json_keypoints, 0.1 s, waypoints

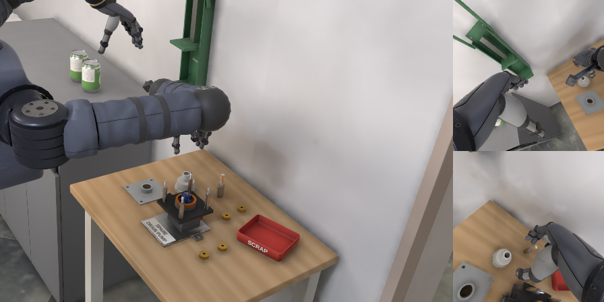R 591 -12 157, 2 -1 -100, 100 -5 2, 63, tips 15 8 124, 23 86 126, 6 86 125, -10 41 64, -22 39 57. L 479 182 403, 0 0 -100, -100 0 0, 96, tips 15 12 123, 21 -106 124, 4 -106 125, -13 -107 122, -28 -104 102. Camera -303 -1082 958, 61 62 -50, 76 -64 12
{"right": {"points": [589.3, -11.1, 277.5, 549.8, -10.5, 156.8, 632.9, -14.3, 158.2], "thumb": [14.5, 8.1, 124.2], "index": [23.4, 86.2, 125.6], "middle": [5.7, 86.3, 125.3], "ring": [-9.7, 41.1, 63.8], "little": [-21.6, 39.5, 57.2]}, "left": {"points": [479.0, 181.9, 523.0, 420.9, 181.7, 403.1, 536.9, 181.8, 402.9], "thumb": [15.1, 12.0, 123.1], "index": [21.1, -105.7, 124.2], "middle": [4.0, -106.2, 125.3], "ring": [-12.5, -106.9, 121.5], "little": [-28.1, -104.4, 102.2]}}

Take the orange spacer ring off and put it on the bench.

{"right": {"points": [549.9, -56.9, 301.5, 509.8, -56.4, 181.0, 593.1, -60.3, 182.1], "thumb": [14.5, 8.0, 125.0], "index": [23.4, 86.5, 125.5], "middle": [6.7, 86.1, 125.3], "ring": [-9.7, 40.2, 65.3], "little": [-21.6, 39.5, 59.6]}, "left": {"points": [478.9, 180.7, 523.4, 420.8, 180.7, 403.5, 536.8, 180.7, 403.4]}}
